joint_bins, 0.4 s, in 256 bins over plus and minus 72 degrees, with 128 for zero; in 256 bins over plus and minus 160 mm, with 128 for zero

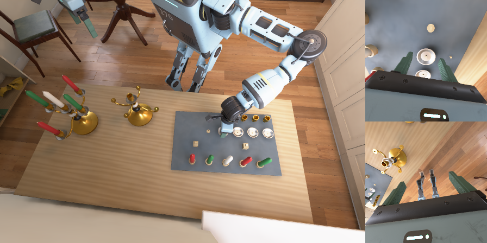R joints 126 21 -71 85 -79 114 -111, 489 -93 405, 0 0 -100, 0 -100 0, 110. L joints 87 98 -92 116 81 -64 -35, 306 524 58, 0 1 -100, -81 -58 -1, 66. Torso joints 442. Base. Camera 659 614 837, -29 -31 -91, -69 72 -3

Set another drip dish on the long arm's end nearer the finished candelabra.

128 128 128 128 128 128 128 255 125 127 126 126 126 133 128 152 128 128 128 128
